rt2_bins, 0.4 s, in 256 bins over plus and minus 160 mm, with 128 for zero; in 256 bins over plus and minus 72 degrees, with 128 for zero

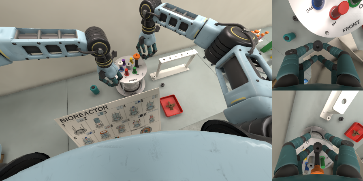R 565 -144 227, -2 0 -100, -80 -61 1, 34, tips 19 -25 131, 19 25 131, -19 18 131, -19 -18 130. L 412 61 214, 0 0 -100, -47 -89 -1, 20, tips 19 18 130, 19 -17 131, -19 -5 128, -19 7 128. Base. Camera 120 -11 630, 47 -8 -88, -17 -99 0

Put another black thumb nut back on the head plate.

0 136 139 126 128 128 133 178 128 128 128 128 128 128 128 128 128 128 128 128 129 121 130 128 128 123 244 128 128 128 128 128 128 128 128 128 128 128 128 128 128 128
